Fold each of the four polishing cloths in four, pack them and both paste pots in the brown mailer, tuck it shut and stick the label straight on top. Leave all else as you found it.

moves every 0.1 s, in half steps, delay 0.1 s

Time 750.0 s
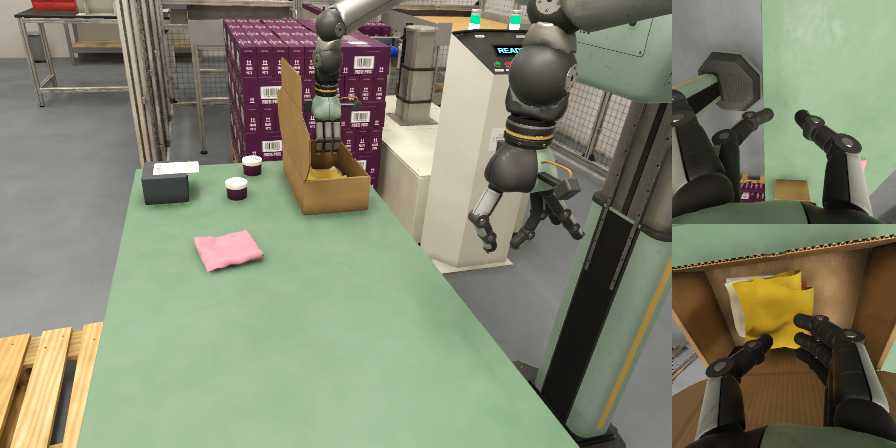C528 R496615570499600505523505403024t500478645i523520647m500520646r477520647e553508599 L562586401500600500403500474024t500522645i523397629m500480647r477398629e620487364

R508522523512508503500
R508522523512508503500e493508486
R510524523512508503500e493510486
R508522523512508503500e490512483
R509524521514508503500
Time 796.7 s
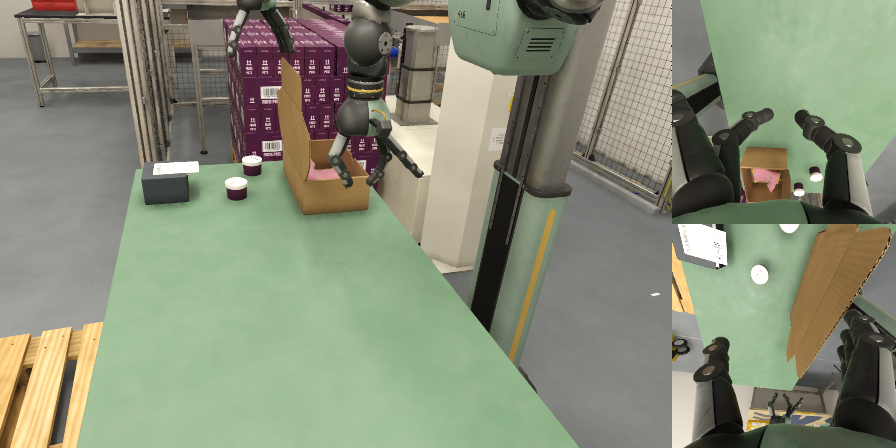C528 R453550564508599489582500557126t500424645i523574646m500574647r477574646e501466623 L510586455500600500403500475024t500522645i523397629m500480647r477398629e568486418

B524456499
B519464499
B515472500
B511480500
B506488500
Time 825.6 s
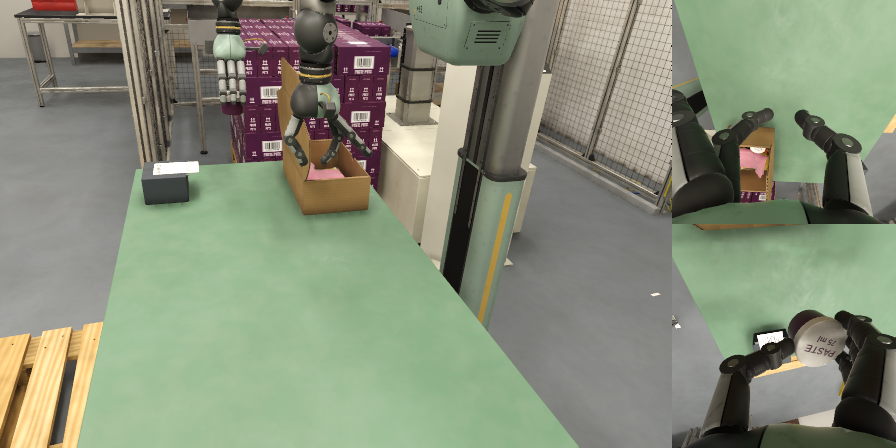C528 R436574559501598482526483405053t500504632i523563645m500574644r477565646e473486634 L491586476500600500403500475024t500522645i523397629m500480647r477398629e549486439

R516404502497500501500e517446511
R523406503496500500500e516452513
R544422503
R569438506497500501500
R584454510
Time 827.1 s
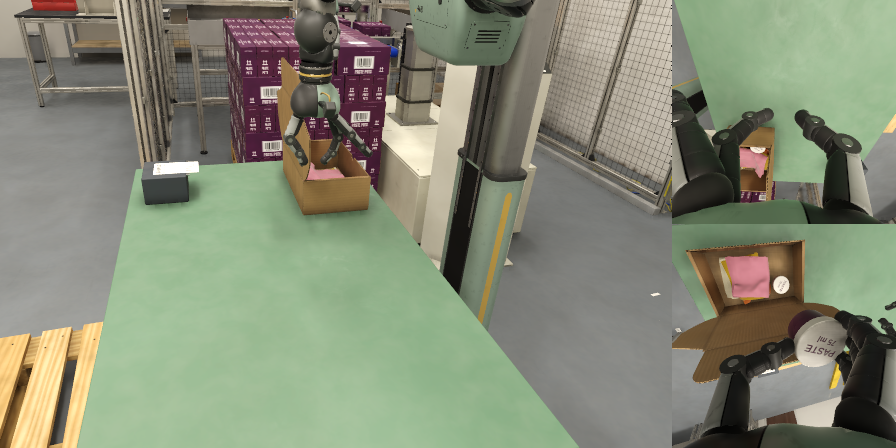C528 R495555564499598478525479406053t500504632i523563645m500574644r477565646e481470650 L491586476500600500403500475024t500522645i523397629m500480647r477398629e548486439

R553574497
R536586497500498496500
R523588496500500496500
R518590499500500496500
R515592500
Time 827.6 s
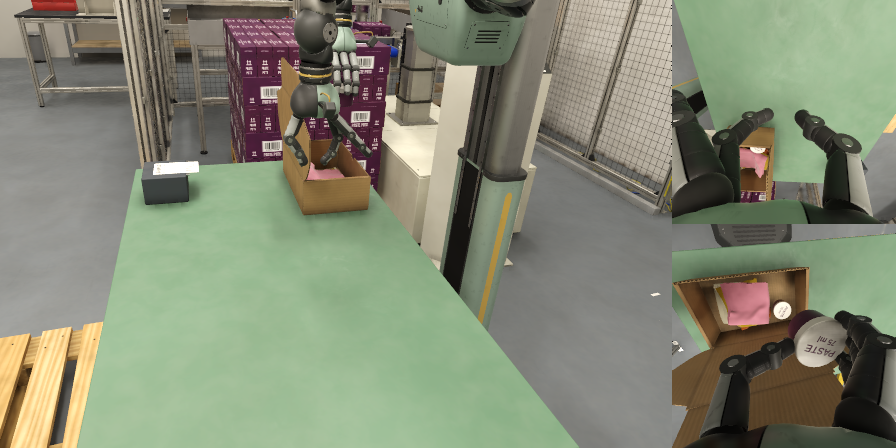C528 R504576563503598480525479406053t500504632i523563645m500574644r477565646e475481642 L491586476500600500403500475024t500522645i523397629m500480647r477398629e548486439

R513592501501498498500
R511592500e487568478
R510594502501500498500e491570486
R508588501e495570491
R506570502e498556495
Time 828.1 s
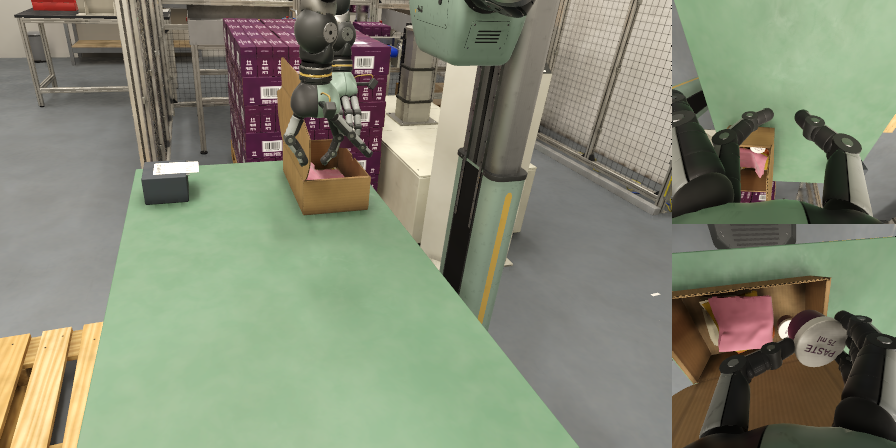C528 R506602562506598481526480405053t500504632i523563645m500574644r477565646e471501635 L491586476500600500403500475024t500522645i523397629m500480647r477398629e548486439

R503550503e498536499
R501526503
hold
hold
hold
hold
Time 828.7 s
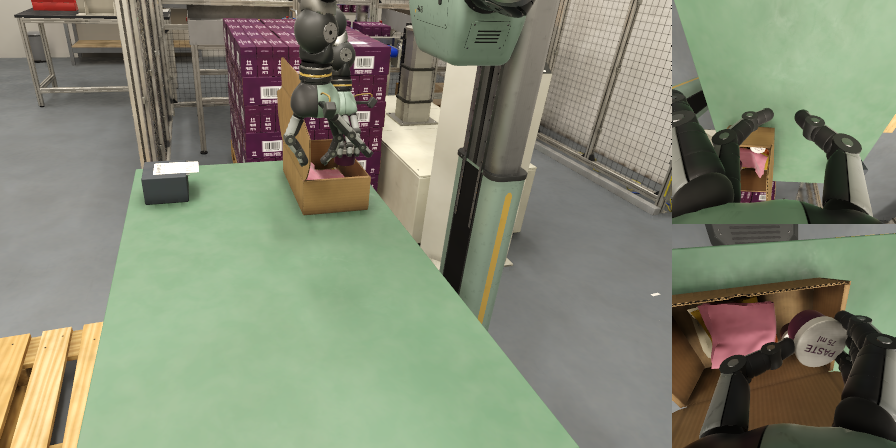C528 R507612562506598481526480406053t500504632i523563645m500574644r477565646e470510634 L491586476500600500403500475024t500522645i523397629m500480647r477398629e548486439

hold
R504508501
R504522501
R503536499
R503544497
R503548497501500498500
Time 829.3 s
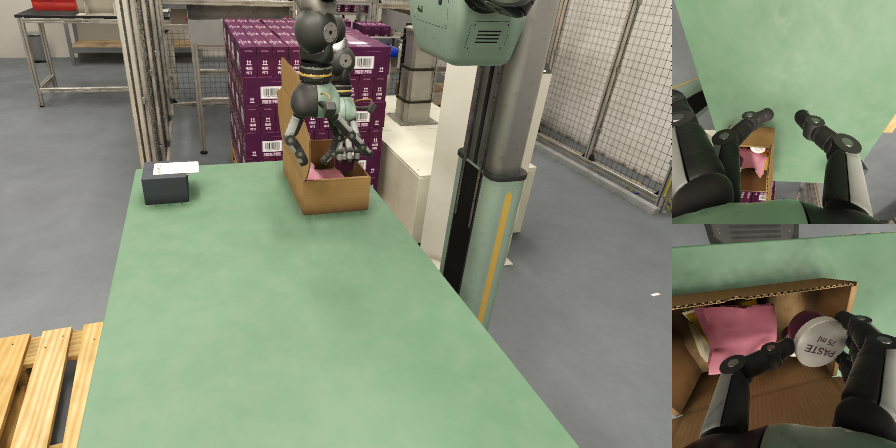C528 R507617562506598481526480406053t500504632i523563645m500574644r477565646e471514633 L491586476500600500403500475024t500522645i523397629m500480647r477398629e548486439

R503550499
R503550499e505532493
R502546501
R504538501
R504530501
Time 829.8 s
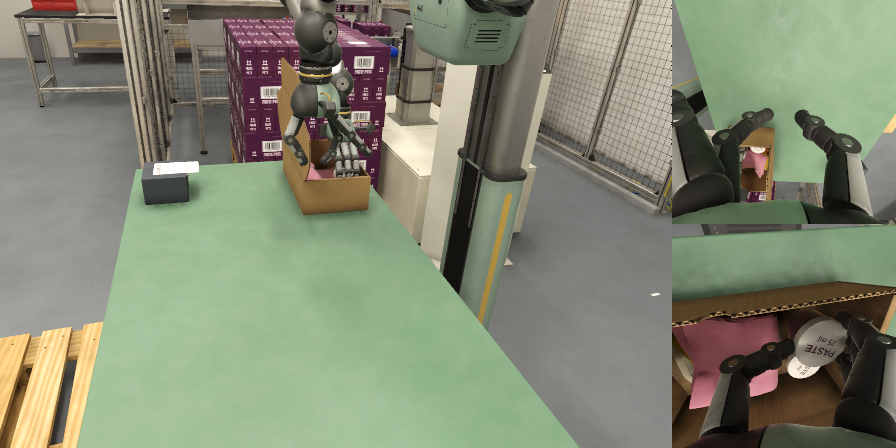C528 R507632561507598481526480405053t500504632i523563645m500574644r477565646e472525631 L491586476500600500403500475024t500522645i523397629m500480647r477398629e548486439

R501520503
R501516503
R502512501
R502508501
R501504503
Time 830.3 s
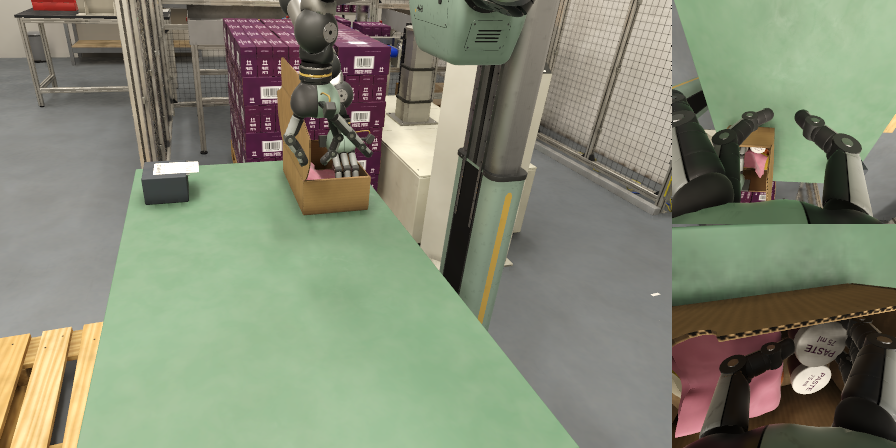C528 R507637560507598481526480406053t500504632i523563645m500574644r477565646e473528631 L491586476500600500403500475024t500522645i523397629m500480647r477398629e548486439

R501502503
hold
hold
hold
Rt500492506i500501501m500502500r500501501
Rt500488509i500499502m500503500r500499502
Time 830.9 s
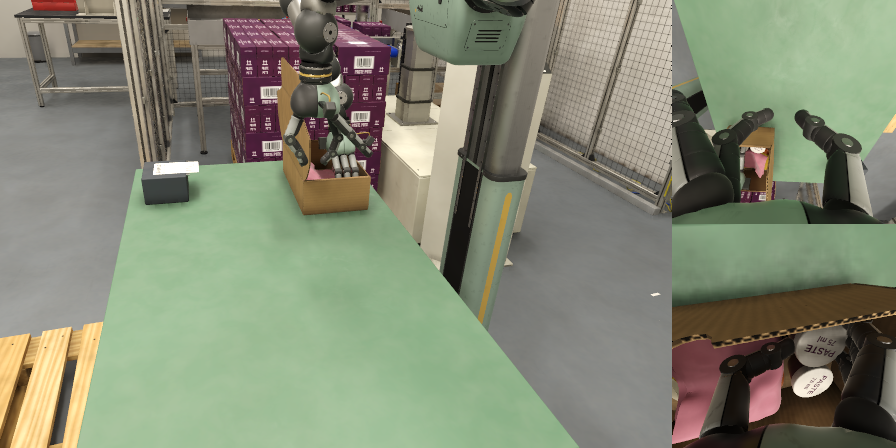C528 R507638560507598481526480406053t500504632i523563645m500574644r477565646e473529631 L491586476500600500403500475024t500522645i523397629m500480647r477398629e548486439

Rt500487510i500497503m500502501r500497503
Rt500488508i500497503r500498502
R501500503t500501500i500503500m500499500r500504500
Rt500506496i500509498r500509498
Rt500508495i500511497m500499500r500506498
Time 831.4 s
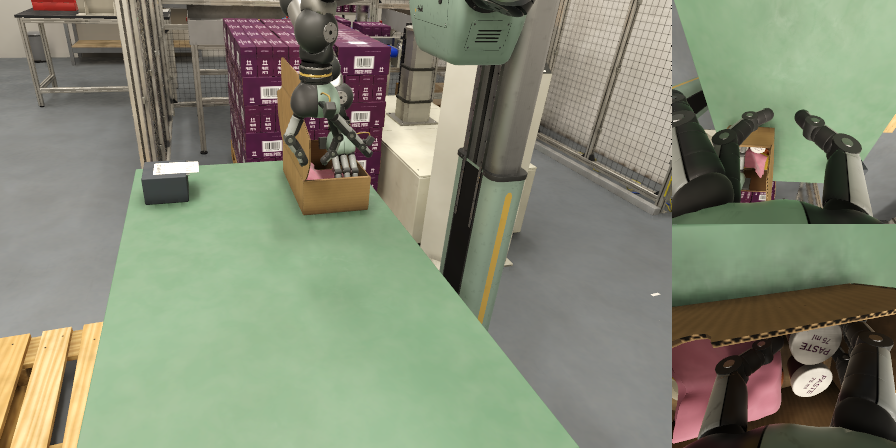C528 R507638560507598481526480406068t500491643i523563648m500577644r477565648e473529631 L491586476500600500403500475024t500522645i523397629m500480647r477398629e548486439

Rt500503499i500506498
Rt500498503i500501500m500499501
Rt500495505m500499502
hold
Rt500496503
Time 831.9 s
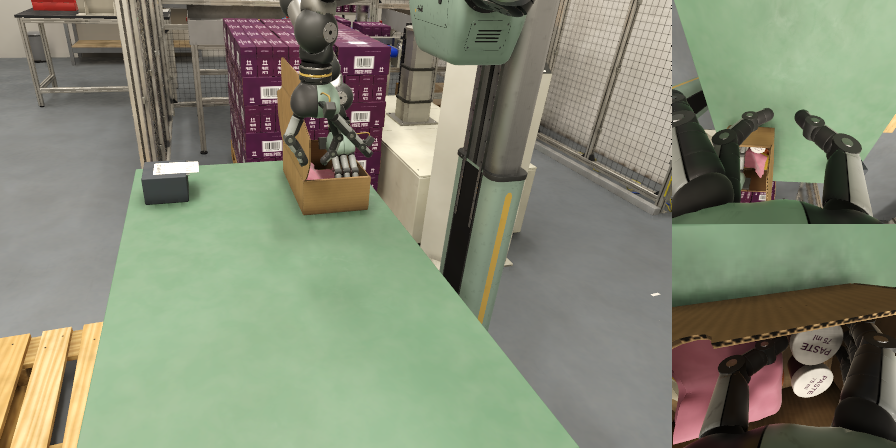C528 R507638560507598481526480406063t500495641i523571646m500576645r477571646e473529631 L491586476500600500403500475024t500522645i523397629m500480647r477398629e548486439

hold
hold
R501484503t500499501
R501466503t500499501
R501446503502500501500e491460496
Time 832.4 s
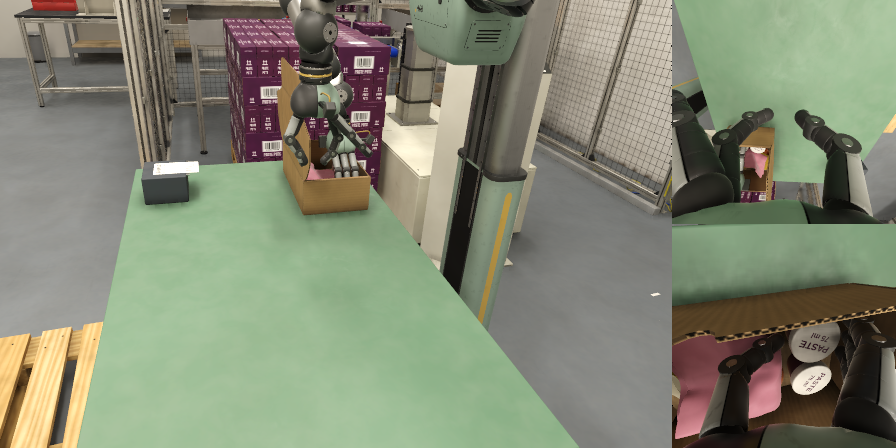C528 R507636560507598481526480406066t500491644i523571646m500575646r477571646e473528631 L491586476500600500403500475024t500522645i523397629m500480647r477398629e548486439

R501434503504500501500e489448489
R501430503506500502500e491446486
R499426504507500503500
R495428507509500504500
R494432509507500503500
